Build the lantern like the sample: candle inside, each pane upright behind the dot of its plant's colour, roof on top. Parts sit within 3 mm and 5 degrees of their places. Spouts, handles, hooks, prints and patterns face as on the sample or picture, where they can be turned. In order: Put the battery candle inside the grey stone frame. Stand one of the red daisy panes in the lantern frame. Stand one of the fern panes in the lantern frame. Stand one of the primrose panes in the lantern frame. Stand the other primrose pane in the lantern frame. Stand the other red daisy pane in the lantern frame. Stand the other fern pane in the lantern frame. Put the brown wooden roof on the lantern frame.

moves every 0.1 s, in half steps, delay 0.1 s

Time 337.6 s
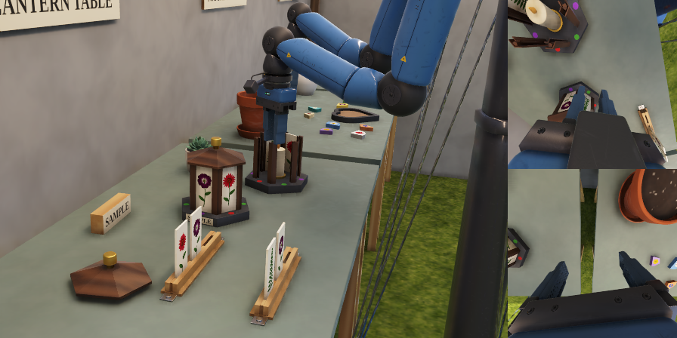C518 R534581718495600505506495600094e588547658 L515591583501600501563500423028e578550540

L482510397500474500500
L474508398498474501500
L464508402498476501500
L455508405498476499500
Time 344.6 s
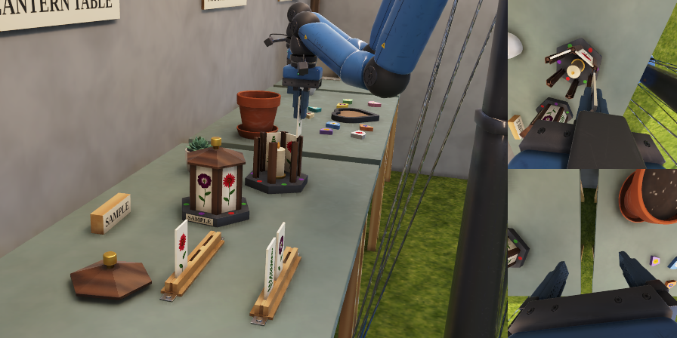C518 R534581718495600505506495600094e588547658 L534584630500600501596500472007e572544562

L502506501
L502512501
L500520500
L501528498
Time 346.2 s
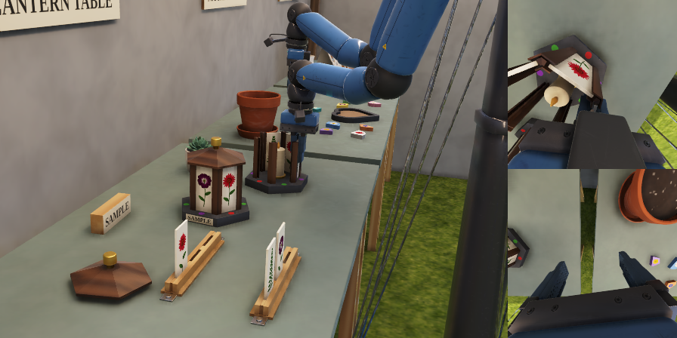C518 R534581718495600505506495600094e588547658 L534614630500600500596500472007e573544561

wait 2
L500500500501502498513
hold
L500500500500500500500
hold
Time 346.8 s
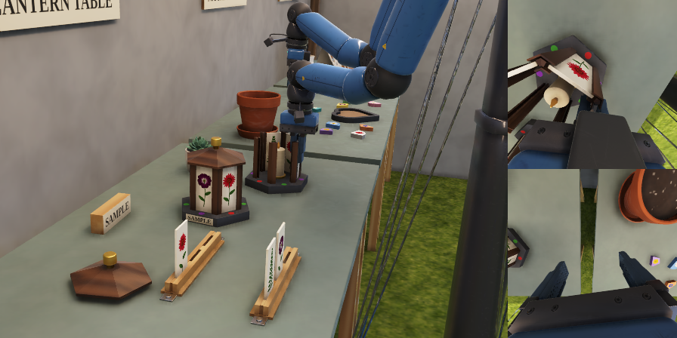C518 R534581718495600505506495600094e588547658 L534614630500600501596500472014e573544561

hold
hold
hold
hold
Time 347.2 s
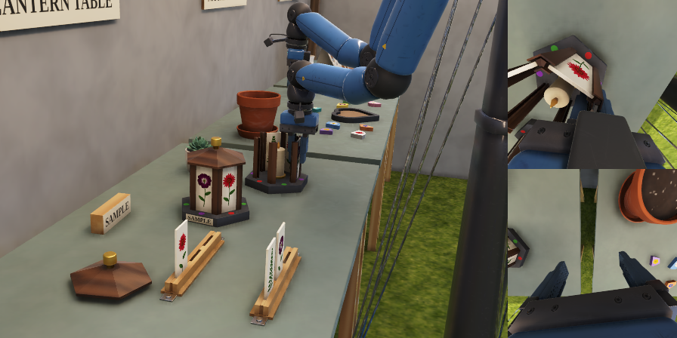C518 R534581718495600505506495600094e588547658 L534614630500600501596500472020e573544561

hold
hold
L500488500
L500470500
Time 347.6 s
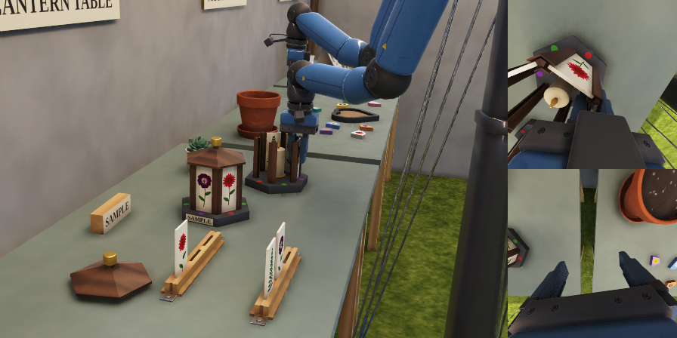C518 R534581718495600505506495600094e588547658 L534614630500600501596500472020e573544561

L501446498
L501426498
L500418494
L497424482498500499508
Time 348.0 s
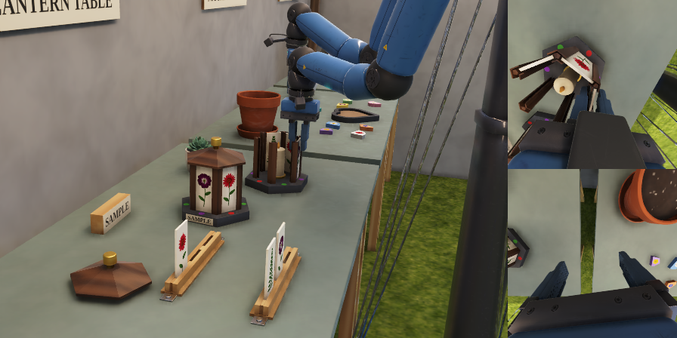C518 R534581718495600505506495600094e588547658 L534599630500600501596500472020e574545560

L493442454
L490462428
L488484407
L485496395
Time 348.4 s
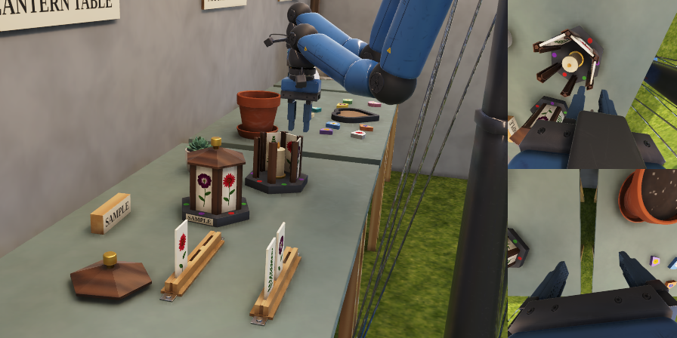C518 R534581718495600505506495600094e588547658 L532590618500600500596500472028e576548551

L484502391
L484504393
L486506394
L486508394
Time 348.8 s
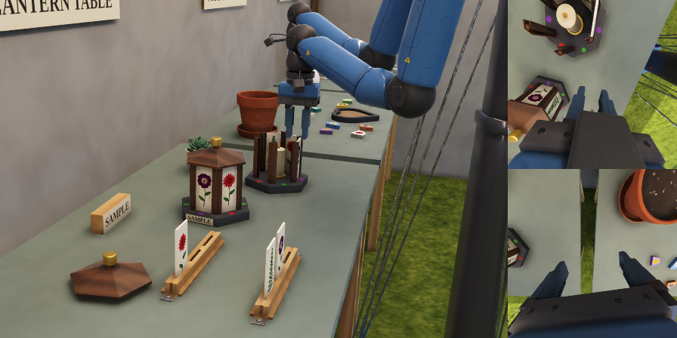C518 R534581718495600505506495600094e588547658 L529590595500600501596500472028e584551537

L483508395
L484506393
L484506393
L484506393
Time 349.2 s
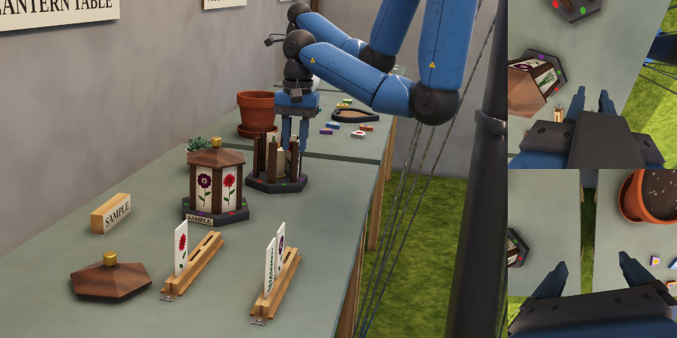C518 R534581718495600505506495600094e588547658 L526591571501600501596500472028e593551530

L484506393
L484508393
L483508395
L484508393
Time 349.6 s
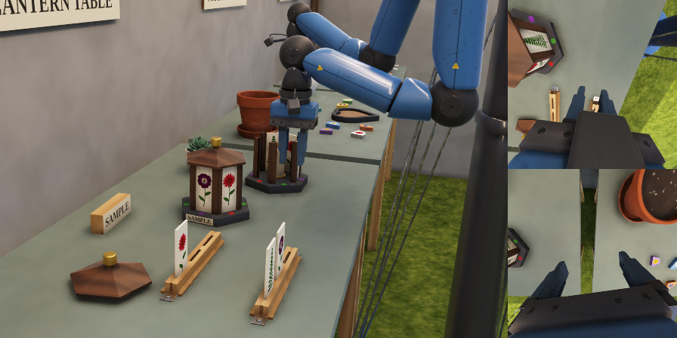C518 R534581718495600505506495600094e588547658 L523593545501600501596500472028e599551530

L482506392498498501500
L484506393
L484508393
L482508392
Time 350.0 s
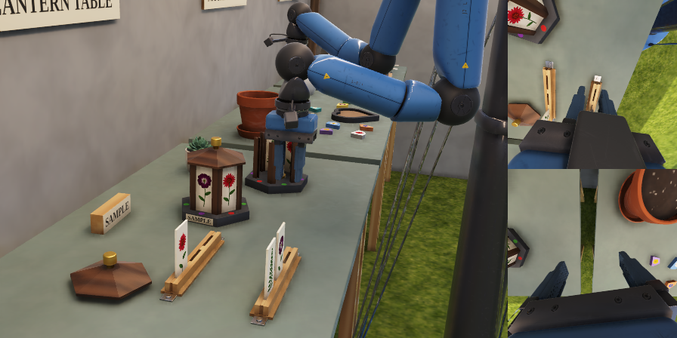C518 R534581718495600505506495600094e588547658 L520594525500600501596500472028e598551532

L482506392
L481506394
L483508401
L486512414
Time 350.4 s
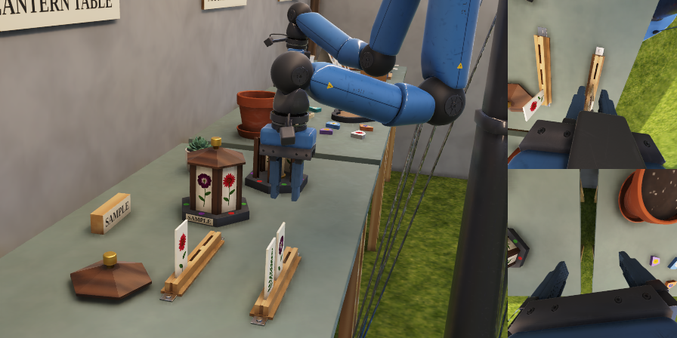C518 R534581718495600505506495600094e588547658 L517596502500600500596500472028e589551531

L490520441
L495530467
L498546487
L499562498
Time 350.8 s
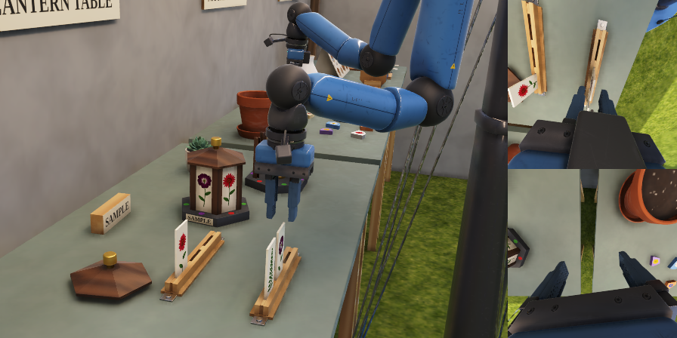C518 R534581718495600505506495600094e588547658 L516603491500600500596500472028e586551529

L500568500
L500564500500500500500
L498548499
L500530500
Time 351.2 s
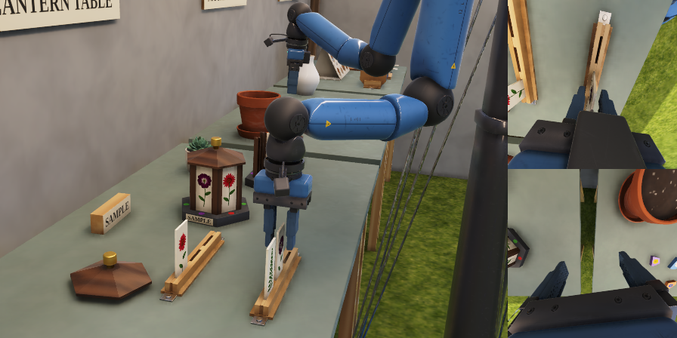C518 R534581718495600505506495600094e588547658 L516616491500600500596500472028e585551529

L500514500
hold
hold
hold
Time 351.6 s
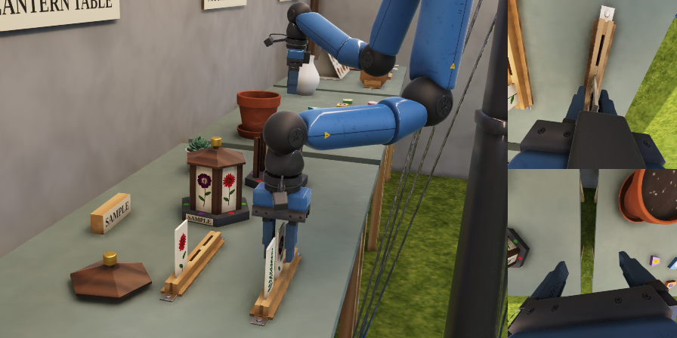C518 R534581718495600505506495600094e588547658 L516618491500600500596500472028e585551529

L500500500500500500472
hold
hold
hold
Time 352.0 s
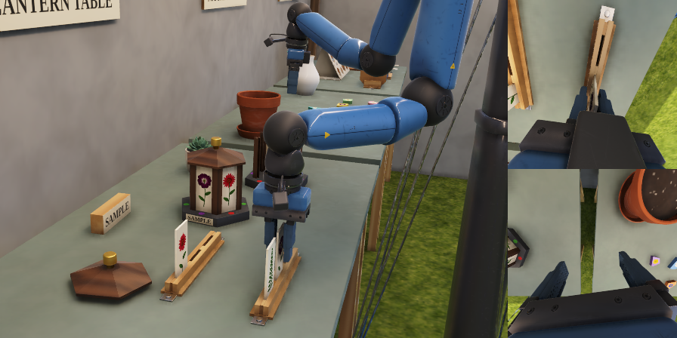C518 R534581718495600505506495600094e588547658 L516618491500600500596500472008e585551529

hold
hold
L500492500
L500480500
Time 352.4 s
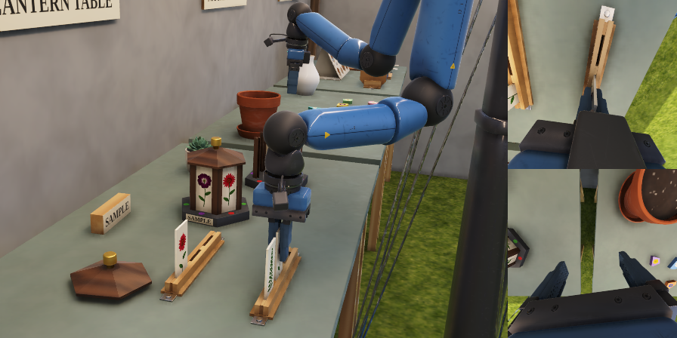C518 R534581718495600505506495600094e588547658 L516617491500600500596500472007e585551529

L500464500
L500448500
L500438506
L500434515
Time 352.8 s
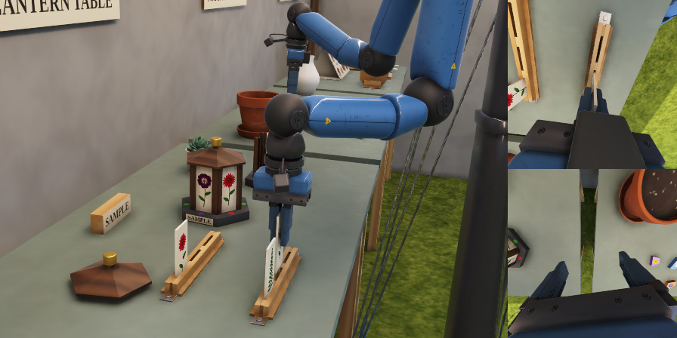C518 R534581718495600505506495600094e588547658 L515607491500600500596500472007e586551529

L500442535
L498454564
L497468589
L498478599
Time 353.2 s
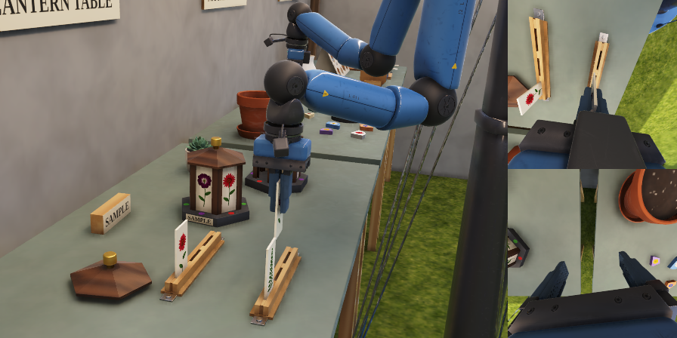C518 R534581718495600505506495600094e588547658 L515596507500600499596500472007e589551531

L498482606
L496484605
L496484605
L496486605
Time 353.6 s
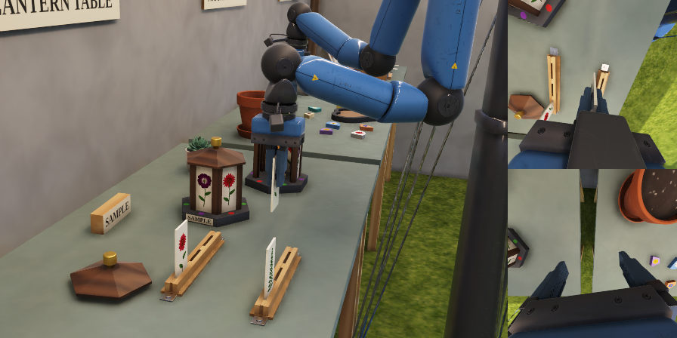C518 R534581718495600505506495600094e588547658 L514592530500600499596500472007e592551531

L496486607
L496484607
L496484607
L496484607
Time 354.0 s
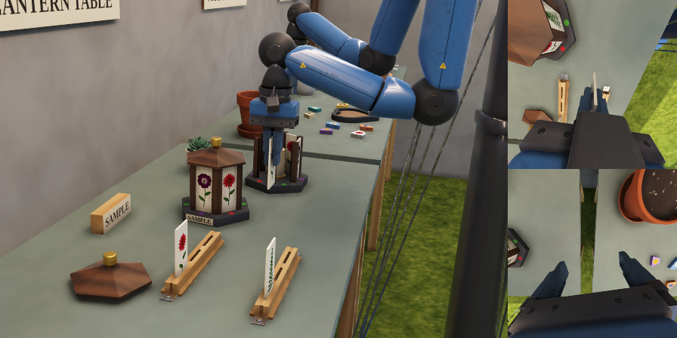C518 R534581718495600505506495600094e588547658 L513589553500600499596500472007e588551532

L496484607
L496484607
L496484607
L494484607
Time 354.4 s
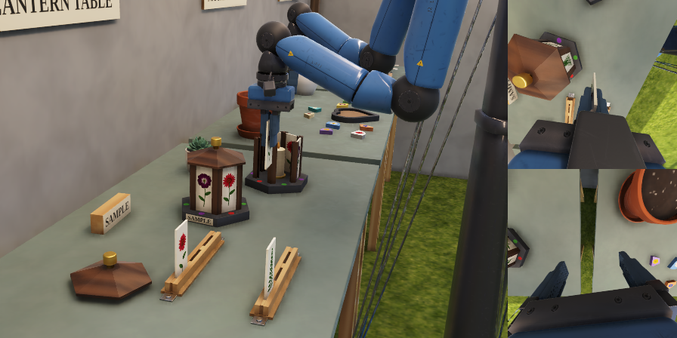C518 R534581718495600505506495600094e588547658 L511586574500600499596500472007e579550538

L494484607
L496484607
L495486609
L495488609502502501500
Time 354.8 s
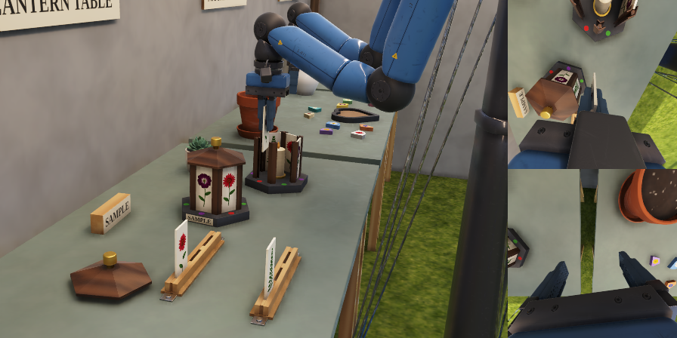C518 R534581718495600505506495600094e588547658 L510583597500600499596500472007e569547549

L496490607
L496492607
L496494605
L496498605
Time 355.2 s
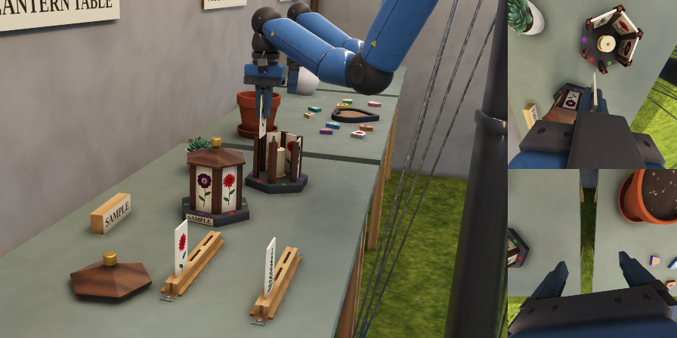C518 R534581718495600505506495600094e588547658 L509581624500600500596500472007e561540563

L498502593
L497504574
L497510547
L498514520
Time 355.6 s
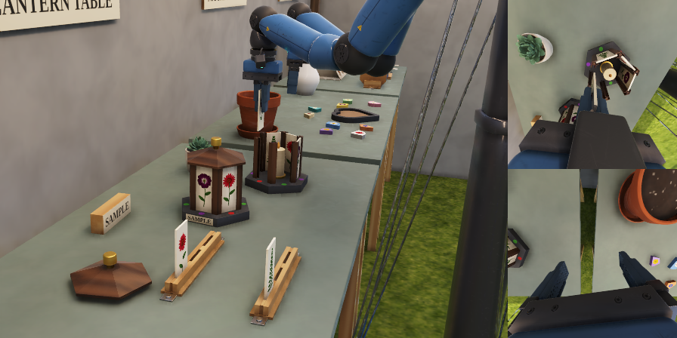C518 R534581718495600505506495600094e588547658 L508582637500600500596500472007e557533575

L501512502
L501504498500500500500
hold
hold
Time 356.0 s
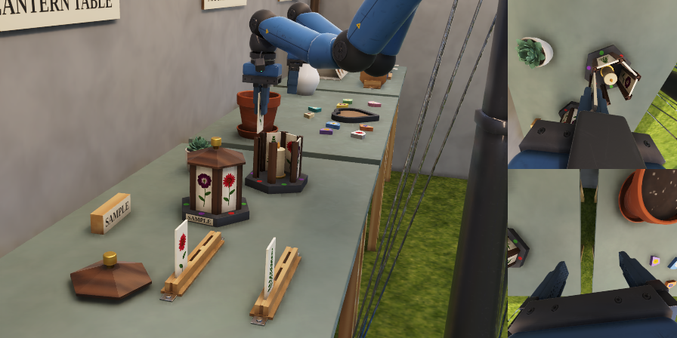C518 R534581718495600505506495600094e588547658 L508584638500600500596500472007e557533575

hold
hold
hold
hold
L501506498
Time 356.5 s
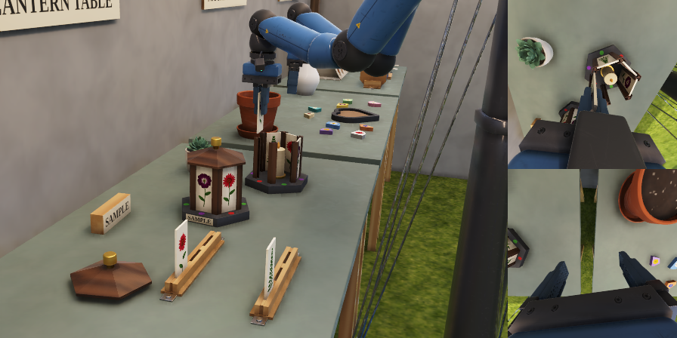C518 R534581718495600505506495600094e588547658 L508584638500600500596500472007e557533575

L500512500
L500520500
L500528500
L501542498
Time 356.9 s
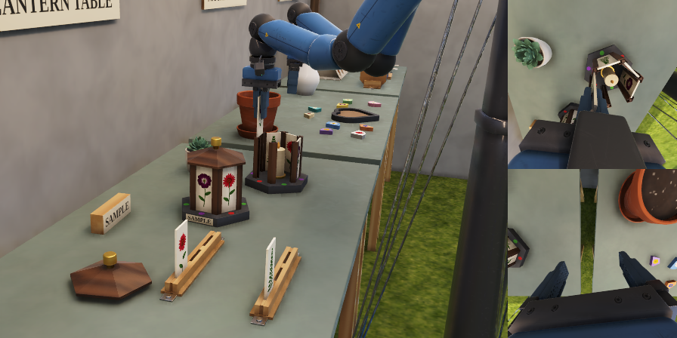C518 R534581718495600505506495600094e588547658 L508590638500600500596500472007e557533575

L501552498
L500560500502500501500
L500564500
L500564500
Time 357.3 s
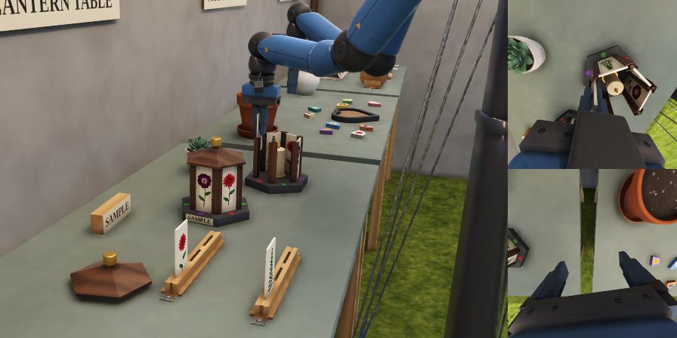C518 R534581718495600505506495600094e588547658 L508602638500600500596500472007e556532575

L500560500
L500546500
L500534500
L500522500
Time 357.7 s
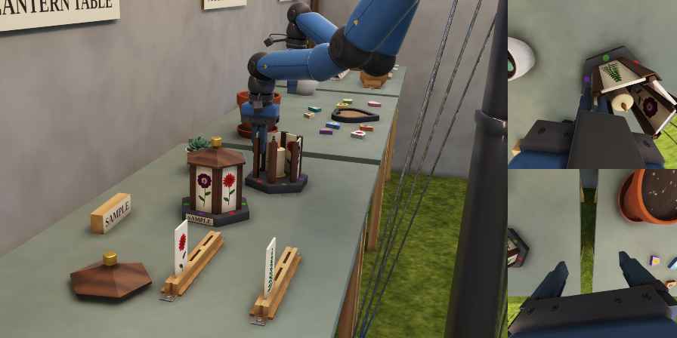C518 R534581718495600505506495600094e588547658 L508613638500600500596500472007e555530577

L500512500
L500504500
hold
hold
L502500501500500500513
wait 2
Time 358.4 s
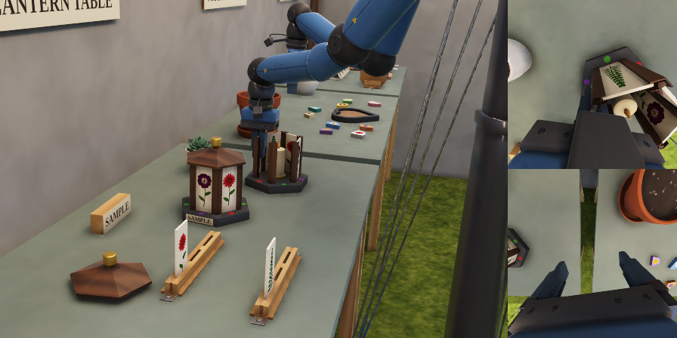C518 R534581718495600505506495600094e588547658 L508614638500600500596500472007e554530578

L501500498
hold
hold
hold
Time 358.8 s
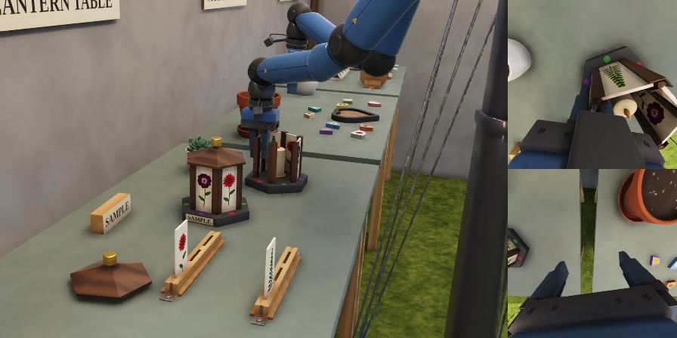C518 R534581718495600505506495600094e588547658 L508614638500600500596500472020e554530578

hold
L500486500
L500470500
L500444500
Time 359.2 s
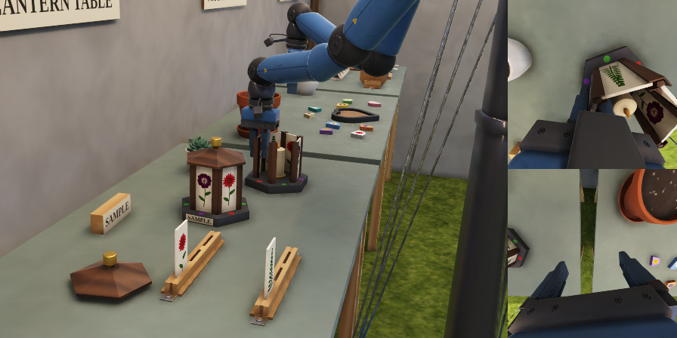C518 R534581718495600505506495600094e588547658 L508611638500600501596500472020e555531577

L501424498
L503418490
L502422478498500499508
L505444449
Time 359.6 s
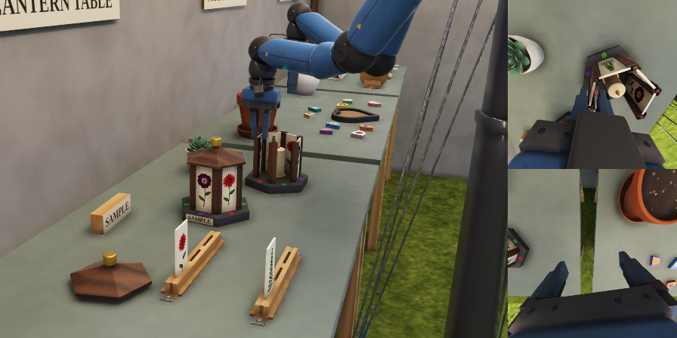C518 R534581718495600505506495600094e588547658 L508594636500600500596500472020e558535573

L507466421
L509486398
L509496390
L511504386
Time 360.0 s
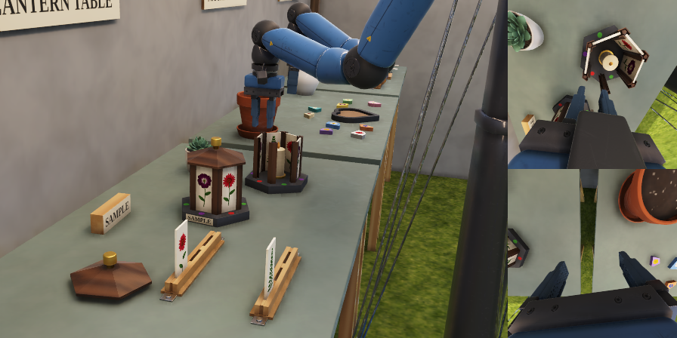C518 R534581718495600505506495600094e587547658 L510590616500600500596500472028e565543558

L512506389
L512506389
L509506390
L508508390
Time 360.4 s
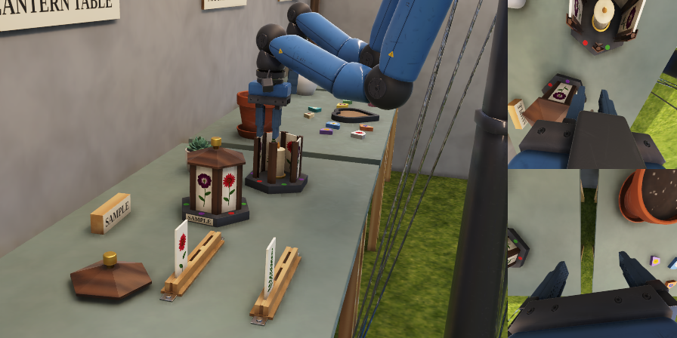C518 R534581718495600505506495600094e588547658 L513590592500600501596500472028e575549543

L506510389
L493510389
L480508392
L468506395
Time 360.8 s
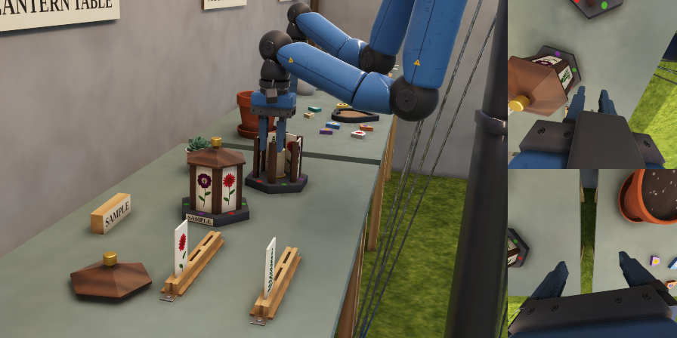C518 R534581718495600505506495600094e588547658 L512592570500600501596500472028e583551535

L459506398
L450506400
L445506403
L443506404500498500500
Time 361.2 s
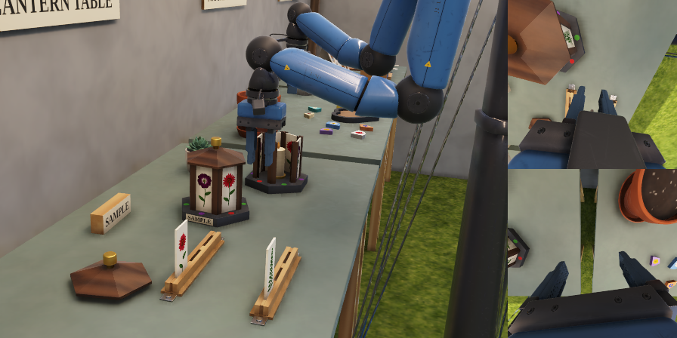C518 R534581718495600505506495600094e588547658 L502594546500600501596500472028e580550533

L443506404
L443504404
L443504404498500501500
L441504403
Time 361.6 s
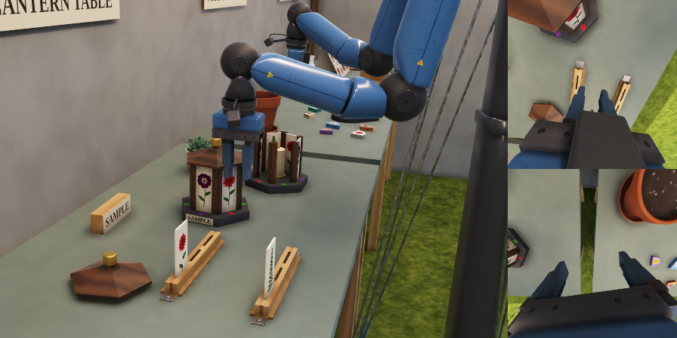C518 R534581718495600505506495600094e588547658 L491595524501600501596500473028e569549530

L441504403
L443504404
L443504404
L447506409
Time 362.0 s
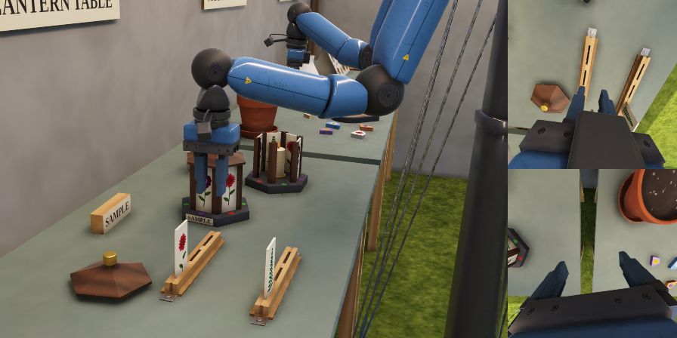C518 R534581718495600505506495600094e588547658 L479596503500600501596500472028e556544523

L453508419
L466516444
L482526470
L493544489
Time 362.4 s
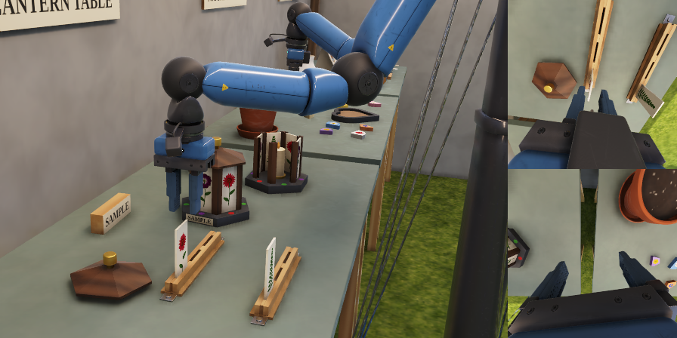C518 R534581718495600505506495600094e588547658 L472600490501600501596500472028e547539516

L498560499
L500568500
L500566500
L500550500
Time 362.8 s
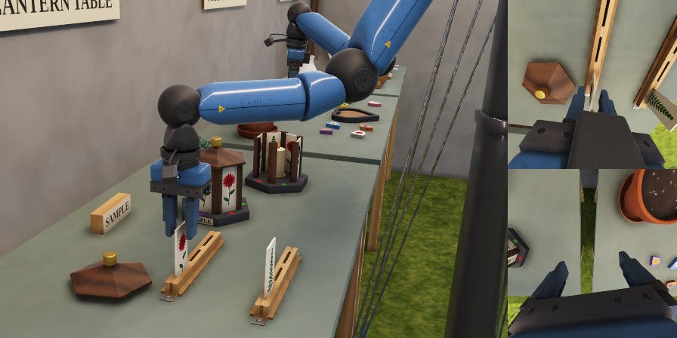C518 R534581718495600505506495600094e588547658 L471614490501600500596500472028e545537516

L500532500
L500514500
hold
hold
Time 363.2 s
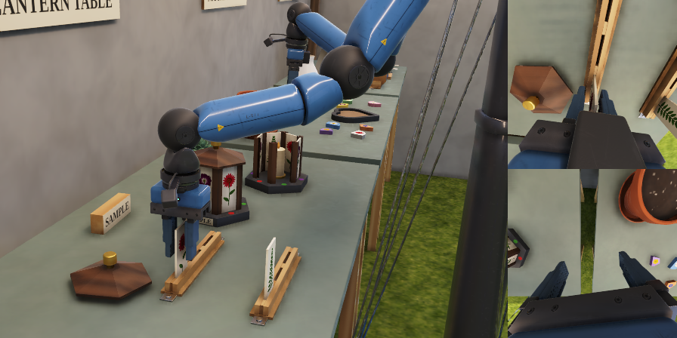C518 R534581718495600505506495600094e588547658 L471618490500600500596500472028e543536515

L502500501500500500472
L502500501
hold
hold
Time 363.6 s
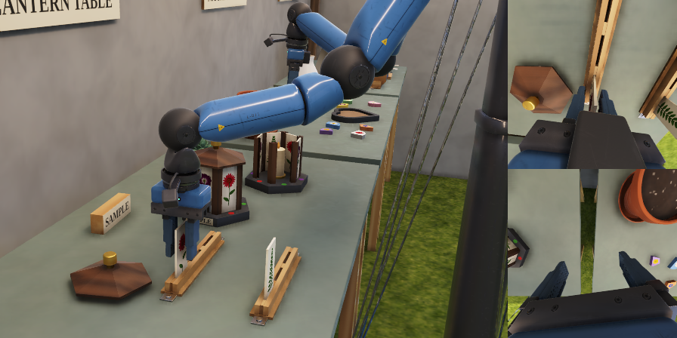C518 R534581718495600505506495600094e588547658 L471618490500600500596500472016e544537515

hold
hold
L500498500
L500488500
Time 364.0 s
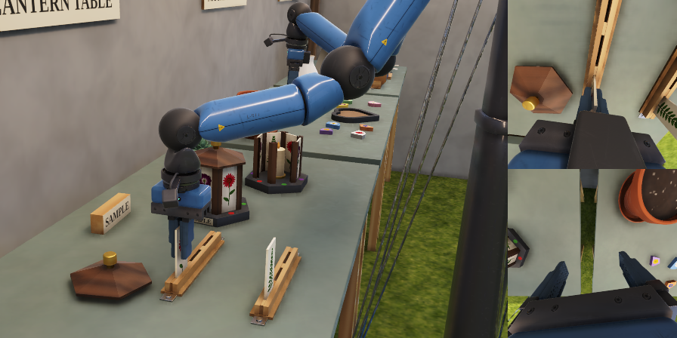C518 R534581718495600505506495600094e588547658 L471618490500600500596500472007e544537515

L500472500
L500456500
L500442500
L504436507
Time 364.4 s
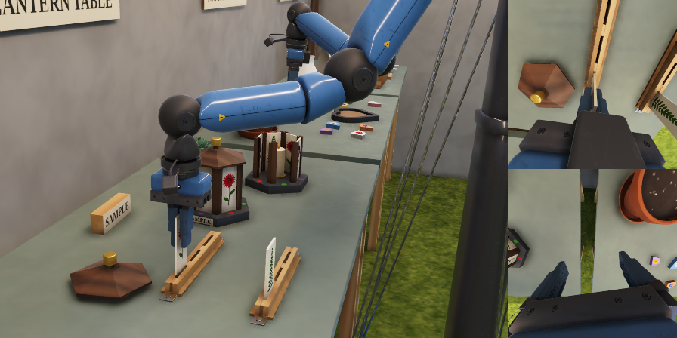C518 R534581718495600505506495600094e588547658 L471607490500600500596500473007e546538516

L513438520
L525448543500496500500
L540462564500492500500
L549476581501486498500
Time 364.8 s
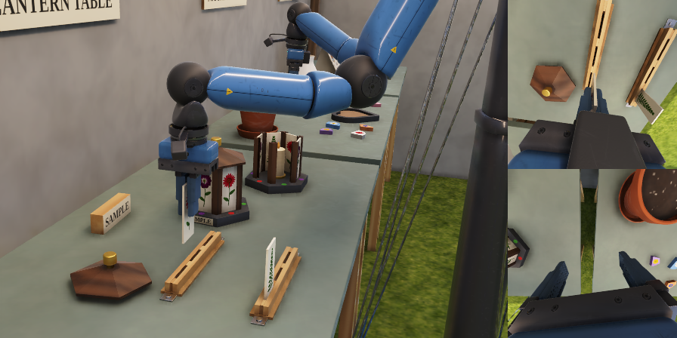C518 R534581718495600505506495600094e588547658 L476598499499600500597501475007e553543521

L553484589501480498500
L554488591501476498500
L554488591500474500500
L553488591502474501500
